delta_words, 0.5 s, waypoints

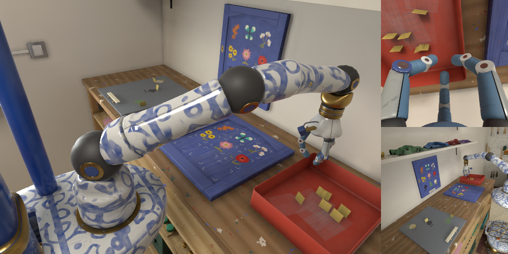R 403 474 603, 1 100 -1, 13 1 99, 28, tips 0 -22 147, 19 11 146, -19 11 146. Base. Camera 593, 2 53 85, 100 -3 0

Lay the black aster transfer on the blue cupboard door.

R left 113 down 10 away 213 tipaway 1 cw 18 tipright 3 close 1t500500500i500500500m501500500 B500500500
